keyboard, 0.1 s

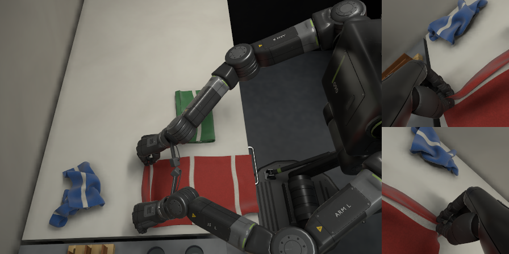R -193 1005 517, -14 99 0, -99 -14 -2, 0, tips 17 38 124, 23 52 126, 3 45 124, -13 47 121, -28 49 110. L -184 1006 311, -13 99 -1, 99 13 2, 1, tips 15 -36 125, 22 -52 126, 3 -51 125, -12 -47 122, -27 -49 109. Base. Camera 1833, -3 84 55, 100 4 0

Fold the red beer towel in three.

R> a8 j2 L> a8 r1 w1 j1 x1 middle 0 1 0
